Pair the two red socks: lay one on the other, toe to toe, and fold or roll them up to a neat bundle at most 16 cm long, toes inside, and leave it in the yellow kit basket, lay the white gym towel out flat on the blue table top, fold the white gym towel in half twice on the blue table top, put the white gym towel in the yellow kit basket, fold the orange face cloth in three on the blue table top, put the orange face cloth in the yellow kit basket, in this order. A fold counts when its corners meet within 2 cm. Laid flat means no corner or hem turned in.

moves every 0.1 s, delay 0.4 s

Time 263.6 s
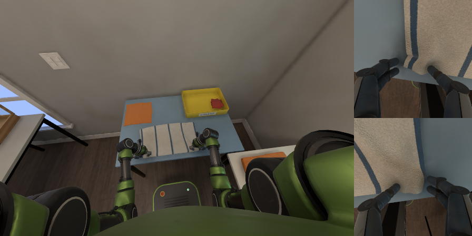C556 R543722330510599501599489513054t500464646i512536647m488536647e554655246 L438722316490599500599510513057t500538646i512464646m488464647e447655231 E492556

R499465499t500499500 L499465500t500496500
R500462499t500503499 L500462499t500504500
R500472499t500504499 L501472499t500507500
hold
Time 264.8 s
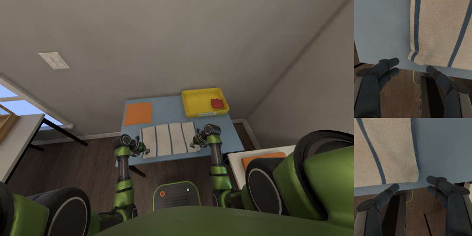C556 R543708330511599501599489513056t500462646i512536647m488536647e555655245 L438709316488599499598512513056t500536645i512464646m488464647e447655230 E492556

R472528500499500506500
R481528499
R486524498
R483516496
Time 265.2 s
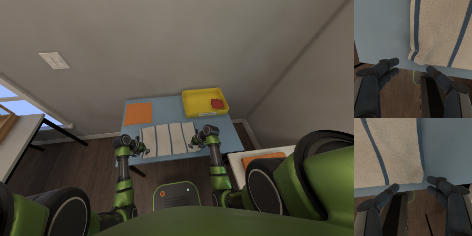C556 R539712330508600501599492513056t500463646i512536647m488536647e555655245 L438709316488599499598512513056t500537645i512464646m488464647e447655230 E492556

R476508495501500501500
R472503495
R478502495
R496502498t500495501i500499500m500499500
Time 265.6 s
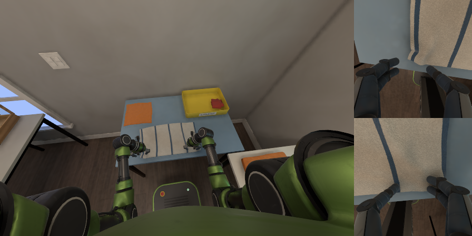C556 R530722330504600500599497513056t500463646i512536647m488536647e556655247 L438709316488599499598512513056t500537645i512464646m488464647e447655230 E492556

R513502500t500494501
R526502502t500493501
R528497502 L500499499
R522485502t500501500
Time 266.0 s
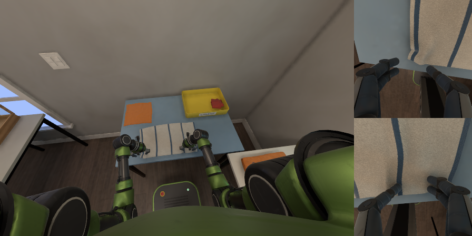C556 R523723329503600500599497513053t500467645i512537647m488537647e556655248 L438709316488599499598512513056t500537645i512464646m488464647e447655231 E492556

R514474501t500503500
R506466500t500503500
R502469499t500503500
R500480499
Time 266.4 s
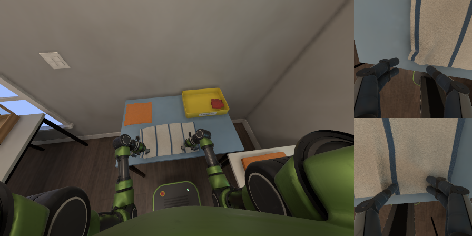C556 R529722330502600500599498513060t500458646i512535647m488535646e556655247 L438709316488599499598512513056t500537645i512464646m488464647e448655231 E492556

R500491499
hold
hold
hold
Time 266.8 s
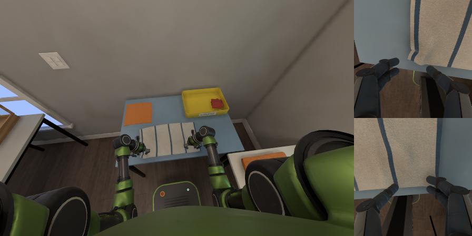C556 R532713330502600501599497513057t500461646i512535647m488535647e555655246 L438709316488599499598512513056t500537645i512464646m488464647e447655230 E492556

B507500500
B518500499
B525500499
B522500499
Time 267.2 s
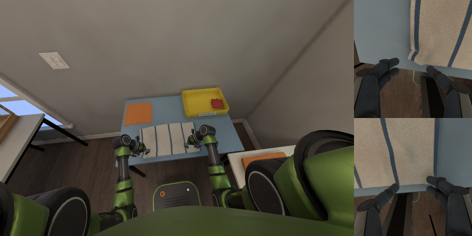C556 R532711330503600500599497513056t500462646i512535647m488535647e555655246 L438709316488599499598512513056t500537645i512464646m488464647e447655230 E492556

hold
hold
hold
hold
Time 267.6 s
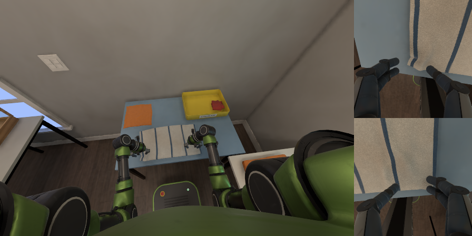C556 R532711330503600500599497513056t500462646i512535647m488535647e556655245 L438709316488599499598512513056t500537645i512464646m488464647e447655230 E492556

hold
hold
hold
hold
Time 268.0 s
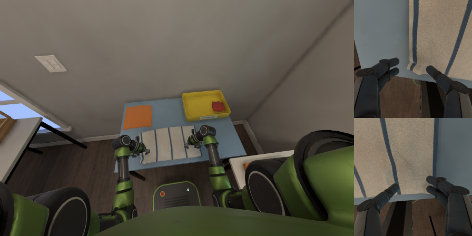C556 R532710329503600501599497513056t500462646i512535647m488535647e555655246 L438709315488599499598512513056t500537645i512464646m488464647e447655230 E492556

hold
hold
hold
hold
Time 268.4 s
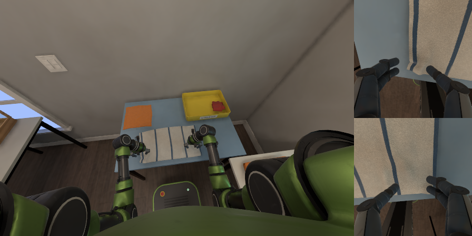C556 R532711330503600500599497513056t500462646i512535647m488535647e556655245 L438709316488599499598512513056t500537645i512464646m488464647e447655230 E492556

R499500500t500501500i500499500m500499500 L501500502i500501500m500501500
R493501498t500505500i500495500m500495500 L508501510t500495500i500505500m500505500
R485502494 L518502520500500499500
R475503491t500505500 L529504534500500498500i500505500m500505500
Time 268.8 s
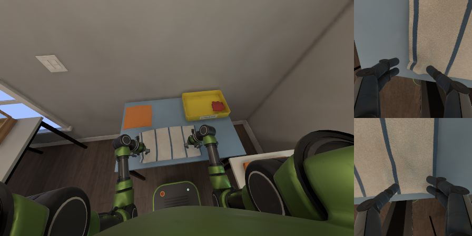C556 R532711330503600500599497513056t500462646i512535647m488535647e555655246 L438709316488599499598512513056t500537645i512464646m488464647e447655231 E492556

R468503490t500504499i500497499 L536505544501500497500i500502500m500502500
R464504490500500501500t500501500i500499500 L540506550501500497500t500494499i500505499m500505499
R463505489t500501500m500499500 L542506552501500497500t500498500i500502500m500502500
R462505488 L543506552501500496500t500494499i500505499m500506499
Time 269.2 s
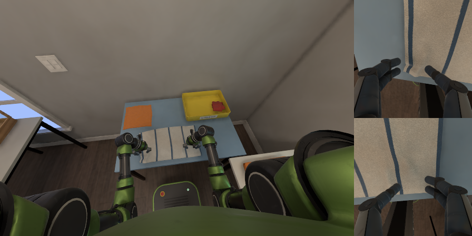C556 R527711329503600500599497513047t500467646i512531647m488531647e556655245 L443710322489599499599511513047t500532645i512468647m488468647e446655235 E492556

R462505488 L544505552501500496500t500502501i500499501m500499501
R462504488 L543505552501500496500m500499500
R463504489 L543505552501500497500
R463504489500500502500 L542506552501500497500i500499500
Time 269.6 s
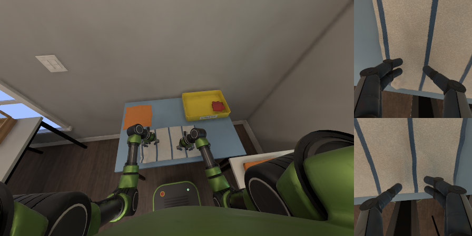C556 R516713326503600500599497513045t500469646i512530647m488531647e557655245 L455712337491600499599509513041t500529645i512471646m488471646e445654247 E492556

R464504489 L541506550501500497500m500499500
R468504490 L536505544501499497500
R475503492 L529503535501499497500
R484502494 L517501521
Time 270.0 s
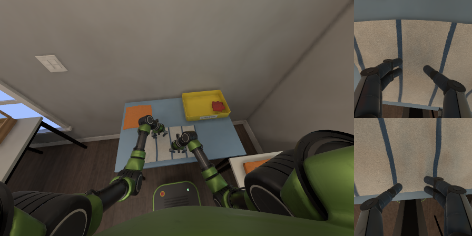C556 R502715322503600500599497513044t500469646i512530647m488530647e557655247 L472715358495600499599505513043t500530646i512470647m488471646e449649270 E492556

hold
hold
R500499499 L500499499
hold
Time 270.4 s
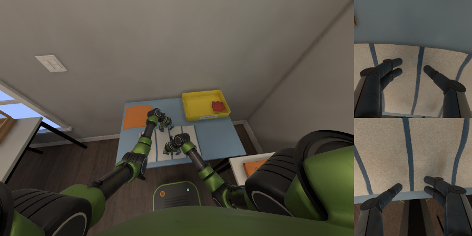C556 R492716319502600500599498513044t500469646i512530647m488530647e557655249 L483716370498600499599502514043t500531646i512470647m488470646e453642285 E492556

hold
hold
hold
hold
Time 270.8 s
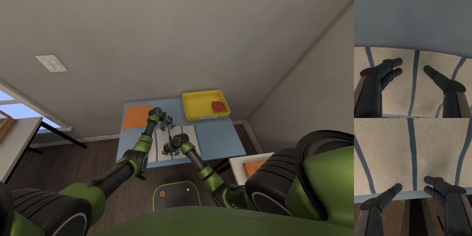C556 R491716319501600500599499513044t500469646i512530647m488530647e557655249 L483716371499600500599501514043t500531646i512470647m488470646e453641286 E492556

L500500499
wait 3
R500507499 L500506499
R500514499500499500500 L500513499500501500500
R500519499 L500519499
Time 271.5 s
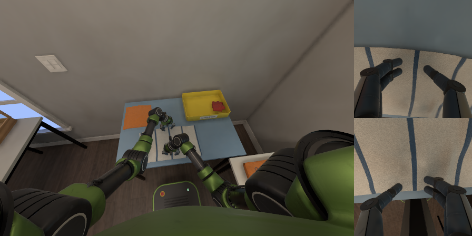C556 R492716319501600500599499513044t500469646i512530647m488530647e557655249 L483716371499600500599501514043t500531646i512470647m488470646e453641286 E492556

R500519499 L501519499
R500514499 L501512499
hold
L500503498t500501500
Ri500499500 L500503498500500500500
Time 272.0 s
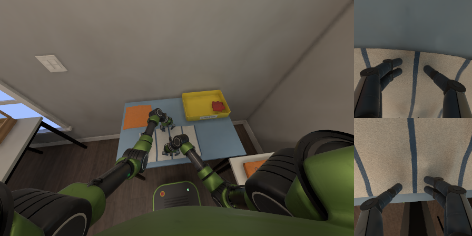C556 R492721319501600500599499514044t500469646i512530647m488530647e556655250 L483721371499600499599501513043t500531646i512470647m488470646e453640288 E492556

Rt500499500
Rm500499500 Li500501500
Rt500504500i500495500m500495500 Lt500496500i500505500m500505500
hold
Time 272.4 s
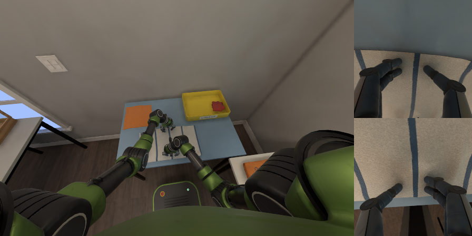C556 R491723319501600500599499514044t500470645i512531646m488531647e556655251 L483723372499600500599501513043t500530645i512469646m488470646e453640289 E492556

R500502499 Lt500495500
Rt500505500i500495500m500495500 Lt500495500i500505500m500505500
Ri500495500m500495500 Lt500495500i500505500m500505500
Rt500505500i500495500m500495500 Lt500495500m500505500
Rt500505500i500495500m500495500 Lt500495500i500505500m500505500
Rt500505500i500495500m500495500 Lt500495500i500505500m500505500
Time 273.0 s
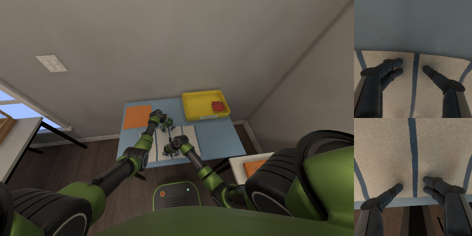C556 R491723319501600500599499514040t500471645i512528647m488528647e556655251 L483723372499600500599501513039t500528645i512471646m488473647e453640289 E492556

Rt500505500i500495500m500495500 Lt500495500i500505500m500506500
Rt500505500i500495500m500494500 Lt500495500i500505500m500506500
R501503498t500505500i500495500m500494500 Lt500495500i500505500m500506500
Rt500505500i500494500m500494500 Lt500494500i500505500m500506500
